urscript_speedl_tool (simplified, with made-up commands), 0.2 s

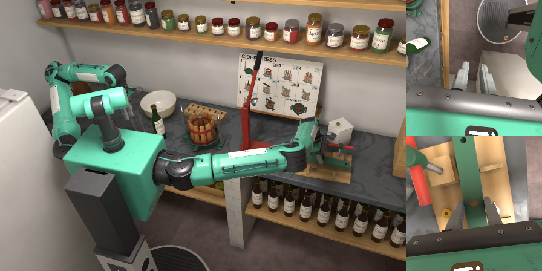R 432 1277 1174, 33 93 -13, -37 1 -93, 36. L -435 941 1205, 1 100 -1, -45 0 -89, 21. Base. Camera 1341, -7 67 74, 99 11 0

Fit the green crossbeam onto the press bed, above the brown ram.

right: speedl(in_tool([-0.106, 0.109, -0.177, 0.01, -0.05, 0.00]), a=5)
right: rq_move(195)
left: speedl(in_tool([-0.002, 0.004, -0.001, 0.00, 0.00, 0.00]), a=5)
left: rq_move(207)
set_base([0.000, 0.000, 0.00])
